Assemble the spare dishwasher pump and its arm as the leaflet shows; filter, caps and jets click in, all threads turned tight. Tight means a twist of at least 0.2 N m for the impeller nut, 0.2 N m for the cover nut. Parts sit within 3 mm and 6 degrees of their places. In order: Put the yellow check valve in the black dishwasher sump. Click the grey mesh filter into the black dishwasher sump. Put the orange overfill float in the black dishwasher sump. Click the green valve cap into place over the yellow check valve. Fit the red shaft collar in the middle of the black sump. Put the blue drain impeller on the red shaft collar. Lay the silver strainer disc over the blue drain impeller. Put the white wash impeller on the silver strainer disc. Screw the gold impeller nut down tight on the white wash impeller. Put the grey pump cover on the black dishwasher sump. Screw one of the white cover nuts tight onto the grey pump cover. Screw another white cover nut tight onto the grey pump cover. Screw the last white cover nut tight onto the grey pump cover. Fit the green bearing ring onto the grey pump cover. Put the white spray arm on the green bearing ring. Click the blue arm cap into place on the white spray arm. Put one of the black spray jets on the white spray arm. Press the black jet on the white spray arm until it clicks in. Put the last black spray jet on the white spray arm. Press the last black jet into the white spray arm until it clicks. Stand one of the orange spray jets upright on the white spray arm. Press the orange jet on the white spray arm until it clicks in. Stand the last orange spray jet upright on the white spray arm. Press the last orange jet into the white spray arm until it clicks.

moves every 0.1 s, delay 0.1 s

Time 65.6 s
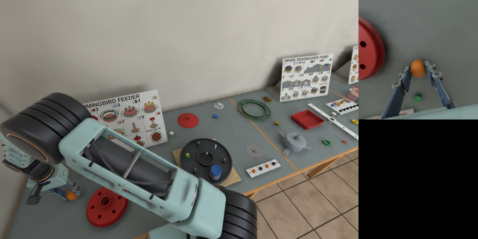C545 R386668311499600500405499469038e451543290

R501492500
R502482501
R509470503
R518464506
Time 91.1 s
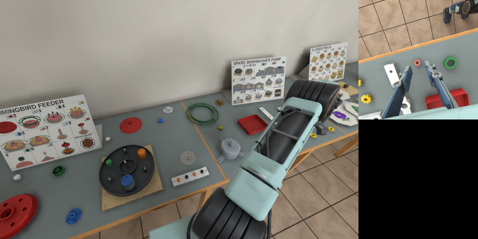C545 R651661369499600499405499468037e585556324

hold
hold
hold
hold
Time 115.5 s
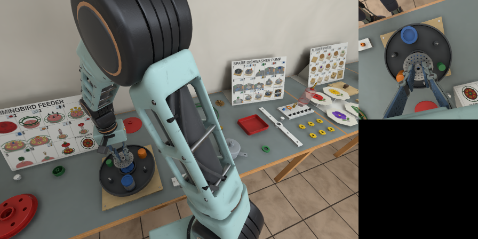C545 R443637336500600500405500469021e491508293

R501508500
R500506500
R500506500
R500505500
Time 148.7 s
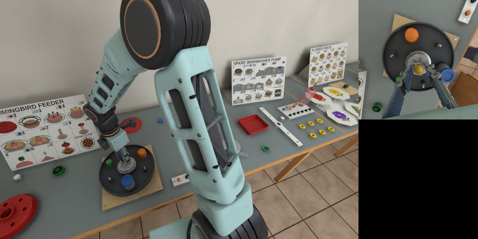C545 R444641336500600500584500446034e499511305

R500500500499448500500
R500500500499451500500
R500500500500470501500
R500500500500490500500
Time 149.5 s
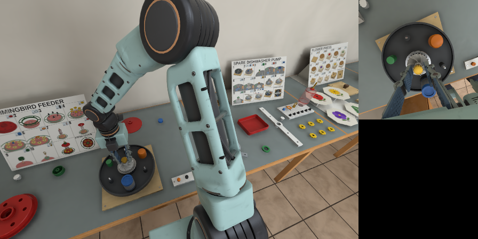C545 R444642336500600500598500519029e503513311

hold
hold
hold
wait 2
R501499500500522500500
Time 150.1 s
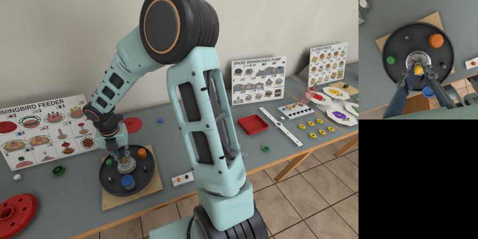C545 R444642336500600500598500519024e503513311

R501500500500544500500
R501500500500551499500
R500500500500552499500
R500500500501552499500
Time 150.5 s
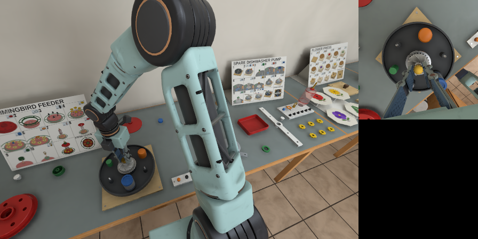C545 R444642336500600500595500467024e501512308

R500500500500552499500
R500500501500552499500
R500500501500552499500
R500500501500553499500
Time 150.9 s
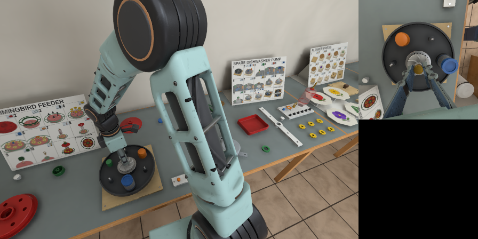C545 R444642336500600500544500410024e496510302

R500499501500552499500e488499487
R500499502500552499500
R500499502501552499500
R500499502501552500500
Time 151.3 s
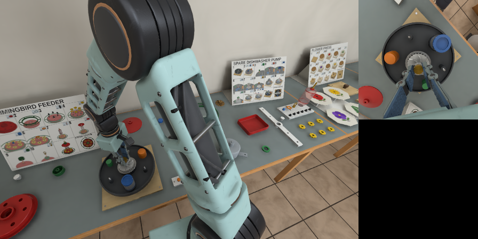C545 R444642336500600500467500406024e492510297

R500499503501552500500
R500499503501553499500
R500499503501552499500
R500499503501553499500
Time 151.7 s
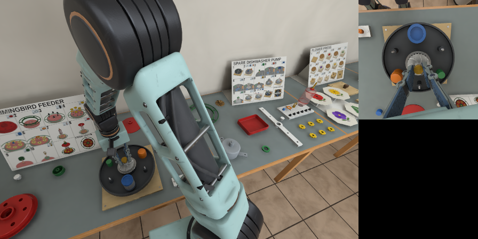C545 R444642336500600499410499457024e488510293

R501499503501552499500
R501499503501552499500
R501499503501552498500
R501499503501552498500
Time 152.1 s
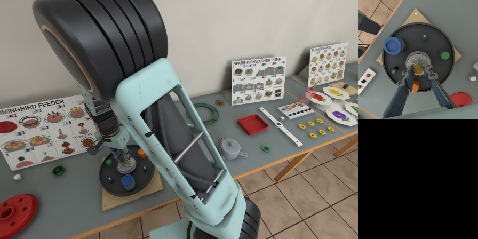C545 R443642336499600499406499535024e485510289

R502499503501553499500
R502499503501552499500
R502499503501553499500
R502499503501553498500
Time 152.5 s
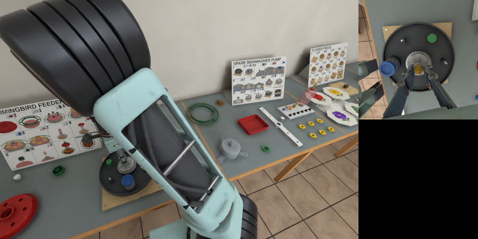C545 R443642336499600499458500591024e480511284

R502499503501552498500
R503499503501552499500
R503499502501545499510
R502499502501508499500
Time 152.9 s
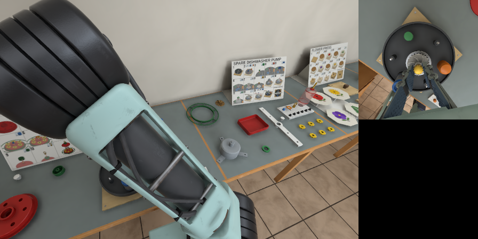C545 R443642336500600499536501593024e475513279

R502499502501469500500
R501500501500451500500
R500500499500447499500e508497509
R499500499500447500500
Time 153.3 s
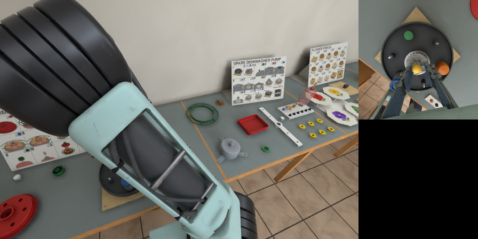C545 R444642337500600500512500599034e476513281

R500500499499448500500
R501500500499448500500
R500500500499448500500
R500500500499448500500
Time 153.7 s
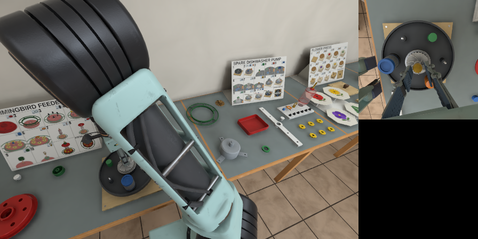C545 R444642336501600500438500578034e481511285

R500500500500448501500
R500500500500448501500
R500500500499447500500
R500500500499449500500
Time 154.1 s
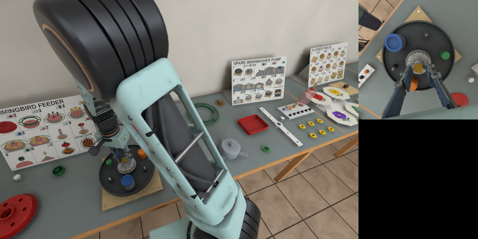C545 R444642336500600501400500510034e485510290

R500500500499448500500
R500500500500447500500
R500500500500448501500
R500500500499448501500
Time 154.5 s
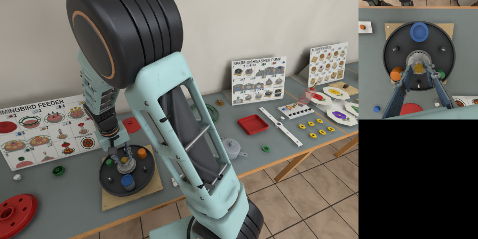C545 R444642337500600501423501436034e489510295

R500500500499448500500
R500500500500448500500
R500500500500448500500e506500507
R500500500500448500500
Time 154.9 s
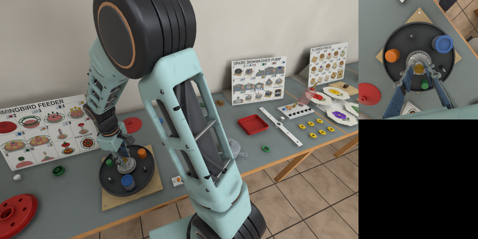C545 R444642336500600500491500400034e494510299

R499500499499448500500
R500500500499449500500
R500500500500447501500
R500500500500448501500
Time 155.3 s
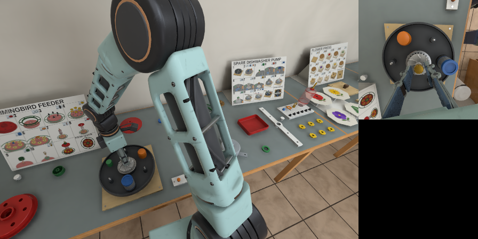C545 R444642336500600500565500424034e497511303

R500500500499448500500
R500500500499448500500
R500500500500452501500
R500500500500470501500
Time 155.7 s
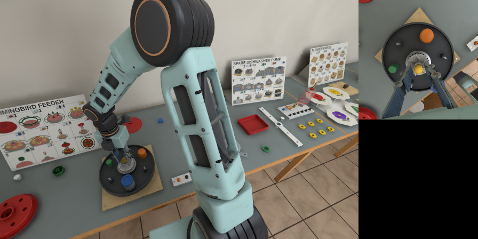C545 R444642336500600500600500492034e501512309

R500500500500489500500
hold
R500500499500501500466
hold
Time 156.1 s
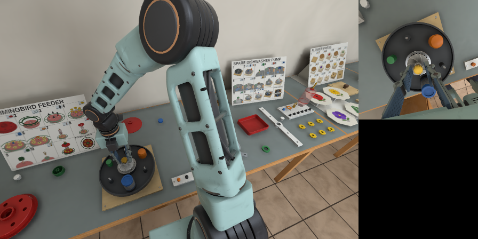C545 R444642336500600500598500520034e503513311

R500500500
hold
hold
hold
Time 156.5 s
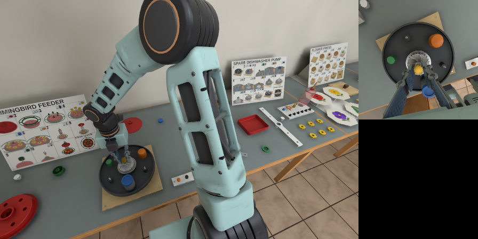C545 R444642336500600500598500519024e503513311

hold
hold
R501500500500522500500
R501500500500544499500
R501500500500552499500
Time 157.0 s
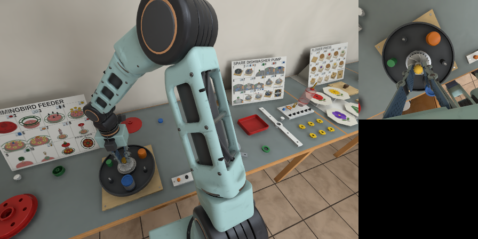C545 R444642336500600500600500497024e502512310

R501500501500553499500
R500500501500553499500
R500500501500552499500
R500500501500552499500
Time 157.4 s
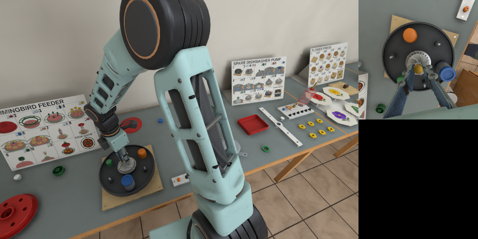C545 R444642336499600500568500426024e498511305

R500500501500552499500
R500500501500552499500
R500500501500552499500
R500500502500552499500
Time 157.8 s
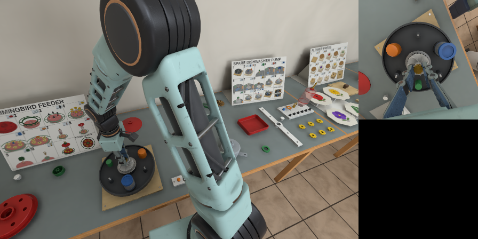C545 R444642336499600500496500400024e494510300

R500500502500553499500
R500500502500552499500
R500500502501551499500
R500500503501552499500
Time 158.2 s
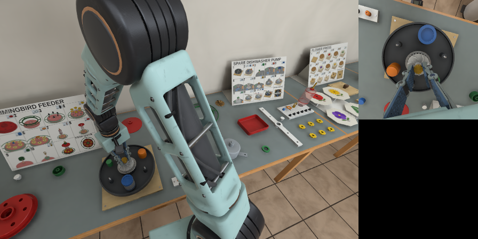C545 R444642336500600500426499433024e490510296

R500500503501552499500
R501500503501552499500
R501500503501552499500e488502486
R501500503501553499500
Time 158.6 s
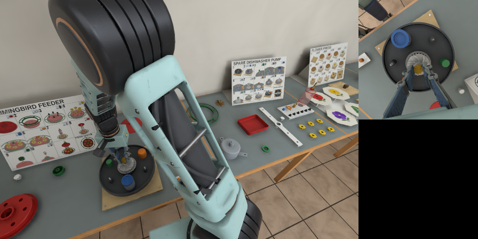C545 R444642336499600499400499505024e487510292

R501500503501552498500
R501500503501552498500
R502499503501552499500
R502499503501553499500
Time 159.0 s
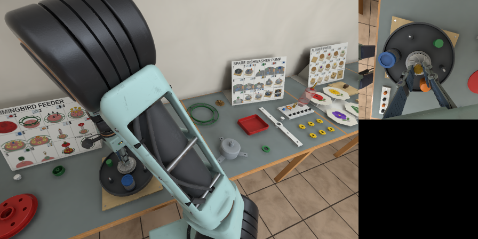C545 R443642336499600500434500575024e482511286

R502499503501552499500
R502499503501553498500
R502499503501553498500
R502499503501553499500
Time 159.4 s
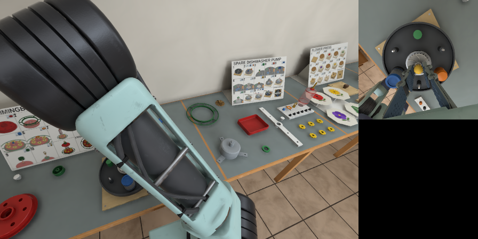C545 R443642336500600500507500600024e478512281

R502499503501545499511
R502499502501506499500
R502499502501467500500
R501500500500448500500
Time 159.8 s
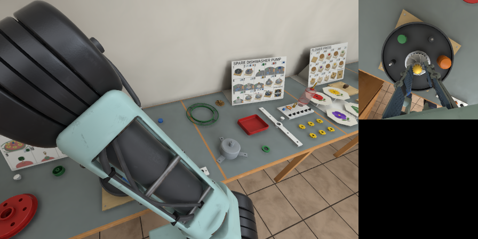C545 R444641336500600500539500592035e474514278

R500501500500444500500
R499500500500444500500
R500500500499445500500
R500500499499445500500
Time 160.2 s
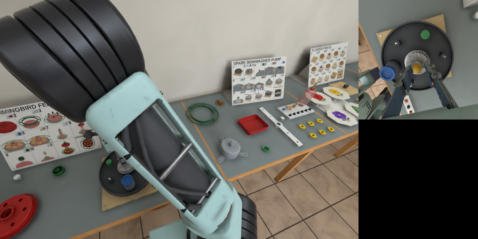C545 R444642336500600500458500591035e479511283

R500500500500445500500
R500500500500446500500
R500500500499445500500
R500500500499444500500
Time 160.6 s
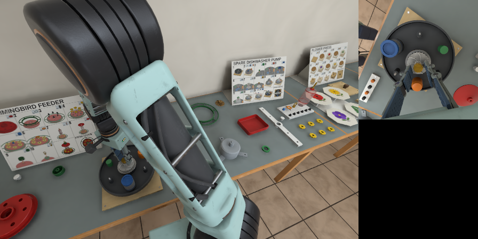C545 R444642336500600501405500530035e484510288

R500500500499445500500
R500500499499446501500
R500500500499446501500
R500500500500445500500e507500508
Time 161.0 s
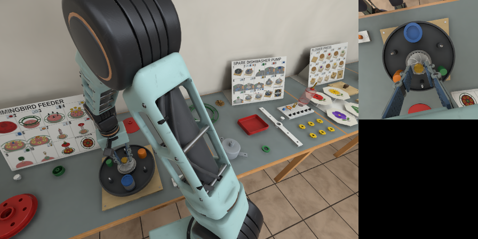C545 R444642336500600500414500450035e488510293

R500500500500444500500
R500500499499444500500
R500500500499445500500
R500500500500445501500
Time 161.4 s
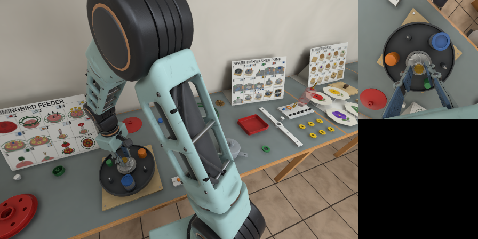C545 R444642336500600500480500402035e492510298

R500500500500446501500
R500499500500445500500
R500500500499445500500
R500500500499446500500
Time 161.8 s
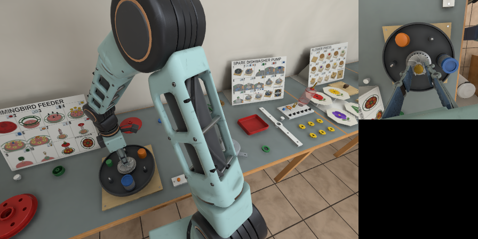C545 R444641336500600500559500420035e496510302

R500500500500446501500
R500500500500445501500
R500500500500444500500e508504511
R500500500499444500500
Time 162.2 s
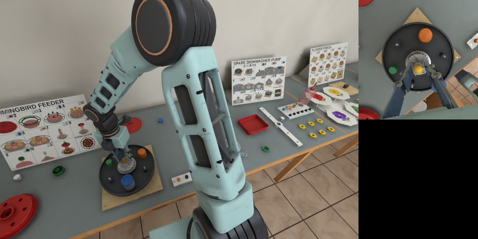C545 R444641336500600500599500489035e501512308

R499500500499448500500
R500500501500469501500
hold
R500500499500499500500
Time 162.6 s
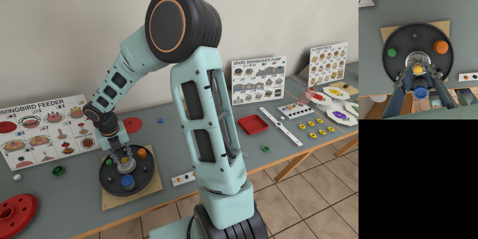C545 R444641336500600500588500547035e505514312

R500500500500500500465
R500500500
hold
hold
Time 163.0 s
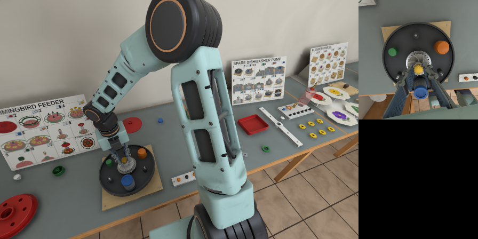C545 R444641336500600500588500548025e505514313

hold
hold
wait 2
R501500500500522499500
R501500500500545499500
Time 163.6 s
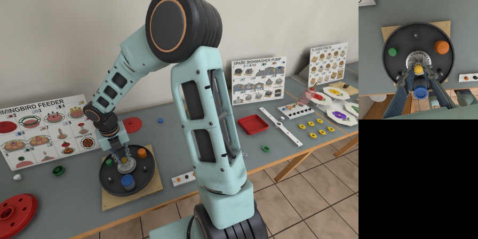C545 R444641336500600500588500548024e505514313

R501500500500553499500
R501500500500551499500
R501500500500552499500
R500500500500552499500
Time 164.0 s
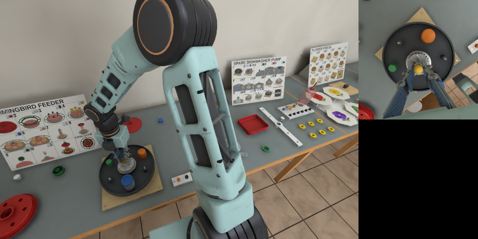C545 R444642336499600500597501478024e501512308

R500500500500552498500
R500500501500553498500
R500500501500552499500
R500500501500551499500
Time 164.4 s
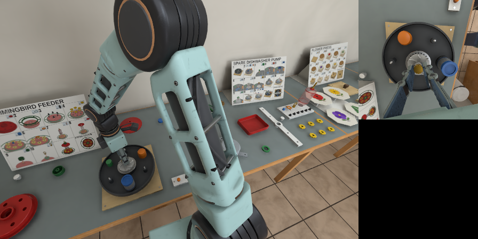C545 R444642336500600500552500414024e497510302

R500500501500552499500
R500500502500552500500
R500500502500552500500
R500500502500552499500
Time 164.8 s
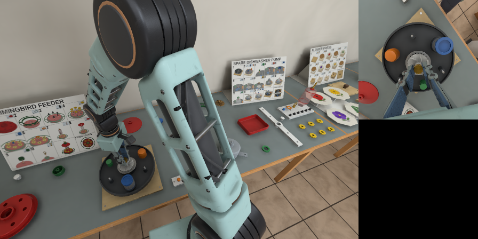C545 R444642336500600500476500403024e493510298

R500500502501553499500
R500500503501552500500
R500500503501552500500
R500500503501551499500
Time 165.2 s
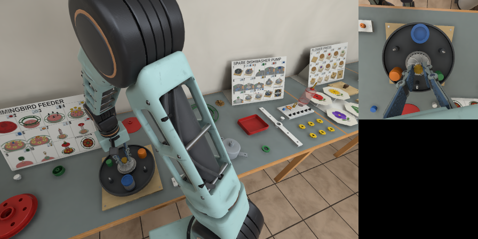C545 R444642336500600500414500449024e489510294

R501500503501553499500
R501499503501553499500e488501486
R501499504501552499500
R501499504501552499500
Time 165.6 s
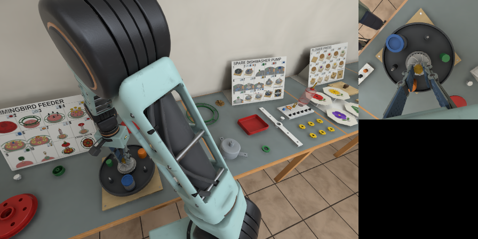C545 R443642336499600499403500525024e485510289

R502499503501551499500
R502499503501552498500
R502499503501553498500
R502499503502554499500
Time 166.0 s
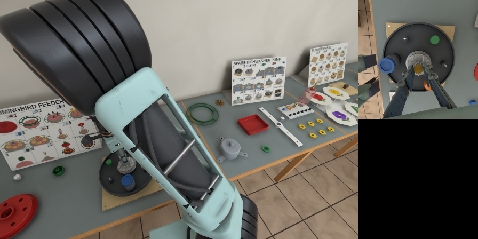C545 R443642336500600499448501586024e480511285

R501499502502554500500
R499499502501549500500
R499498503501533500500
R499498503
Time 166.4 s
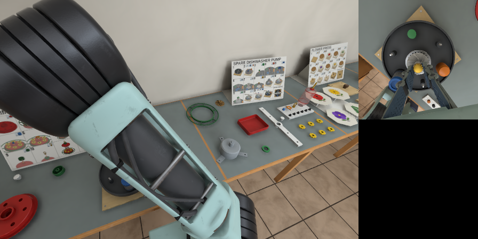C545 R444642336500600499523501597025e476513280

hold
hold
R499498503501517500500
R499498503501531500500
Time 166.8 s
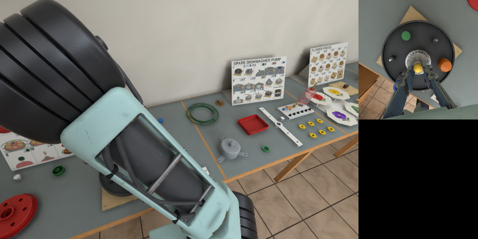C545 R444642336500600499533500594024e475513279

R500498503501523500500
hold
R501498503
hold
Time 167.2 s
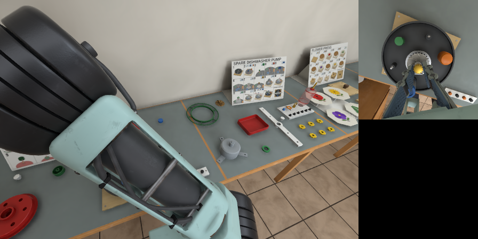C545 R444642336500600500559500581024e473514277

R501498503500501500510
hold
hold
hold
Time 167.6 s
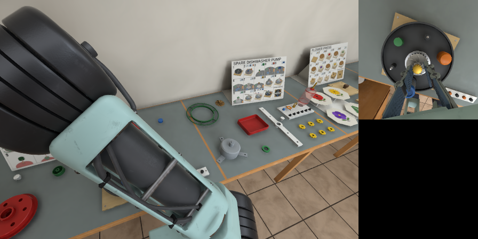C545 R444642337500600500560500580034e472515277

R500499499
R500491499
R503482500500498500500
R513476503500493500500
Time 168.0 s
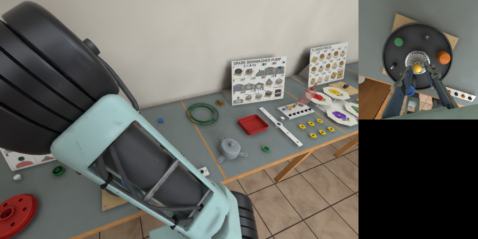C545 R444639336500600500559500581034e474514276

R524475506500487500500
R535481509500480500500
R543490511500476500500
R545497512500474500500
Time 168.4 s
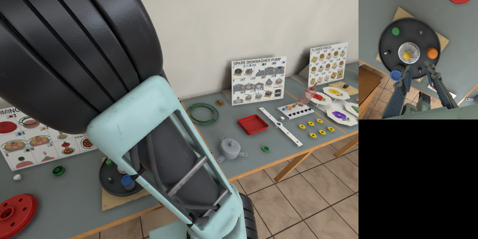C545 R456630339500600500539500592034e484507276

R546500511499474499500
R545502511500474499500
R545502511500474500500
R546502511500474500500
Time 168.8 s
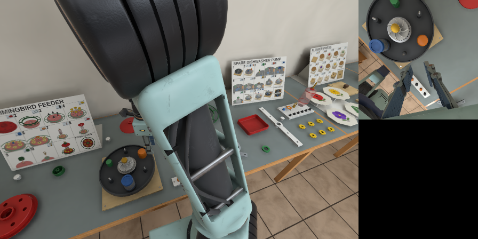C545 R476630344500600500500500600034e496503280

R545503511500474499500
R545503511500474499500
R546503512500473499500
R546502512500474500500
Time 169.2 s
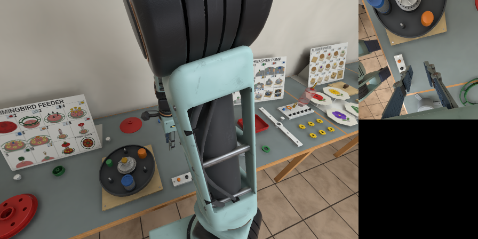C545 R496631348500600500461500592034e504501284

R545502511500474500503
R545502511500474499500
R545503511500474499500
R545503511500474499500
